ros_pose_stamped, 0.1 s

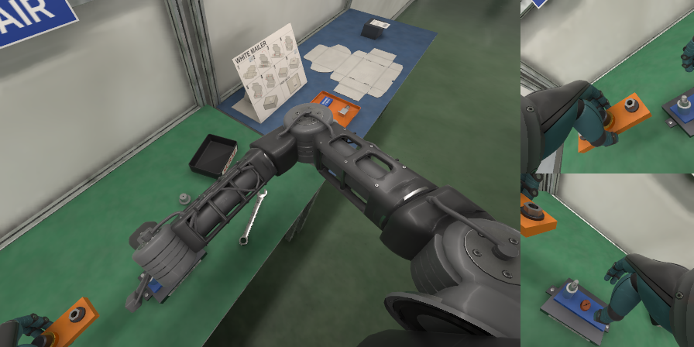R 485 -7 143, 3 0 -100, 100 7 3, 64, tips 15 7 124, 23 86 126, 6 87 125, -10 41 66. L 486 214 193, 2 0 -100, -100 -2 -2, 44, tips 14 -15 124, 23 -74 125, 6 -74 125, -10 -43 56. Base. Camera 204 -55 701, 35 -43 -83, -78 -63 0
right_pose: {position: {x: 0.4851, y: -0.0067, z: 0.1428}, orientation: {x: 0.682, y: 0.731, z: 0.009, w: 0.010}}
right_gripper: {position: 0.0639}
right_thumb: {thumb_x: 0.0148, thumb_y: 0.0075, thumb_z: 0.1245}
right_index: {index_x: 0.0235, index_y: 0.0862, index_z: 0.1256}
right_middle: {middle_x: 0.0061, middle_y: 0.0866, middle_z: 0.1253}
right_ring: {ring_x: -0.0098, ring_y: 0.0405, ring_z: 0.0664}
left_pose: {position: {x: 0.4855, y: 0.2144, z: 0.1934}, orientation: {x: -0.713, y: 0.701, z: -0.006, w: 0.006}}
left_gripper: {position: 0.0439}
left_thumb: {thumb_x: 0.0137, thumb_y: -0.0152, thumb_z: 0.1243}
left_index: {index_x: 0.0233, index_y: -0.0738, index_z: 0.1255}
left_middle: {middle_x: 0.0061, middle_y: -0.0744, middle_z: 0.1253}
left_ring: {ring_x: -0.0100, ring_y: -0.0432, ring_z: 0.0560}
base: {forward: 0.0000, left: 0.0000, turn_left: 0.000}

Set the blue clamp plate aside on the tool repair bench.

right_pose: {position: {x: 0.4851, y: -0.0003, z: 0.1408}, orientation: {x: 0.704, y: 0.710, z: 0.009, w: 0.010}}
right_gripper: {position: 0.0646}
right_thumb: {thumb_x: 0.0150, thumb_y: 0.0067, thumb_z: 0.1244}
right_middle: {middle_x: 0.0066, middle_y: 0.0867, middle_z: 0.1253}
right_ring: {ring_x: -0.0098, ring_y: 0.0405, ring_z: 0.0665}
left_pose: {position: {x: 0.4861, y: 0.2147, z: 0.1962}, orientation: {x: -0.713, y: 0.701, z: -0.006, w: 0.006}}
left_gripper: {position: 0.0294}
left_thumb: {thumb_x: 0.0158, thumb_y: -0.0482, thumb_z: 0.1154}
left_index: {index_x: 0.0217, index_y: -0.0560, index_z: 0.1212}
left_middle: {middle_x: 0.0055, middle_y: -0.0573, middle_z: 0.1191}
left_ring: {ring_x: -0.0100, ring_y: -0.0433, ring_z: 0.0560}
base: {forward: 0.0000, left: 0.0001, turn_left: 0.000}
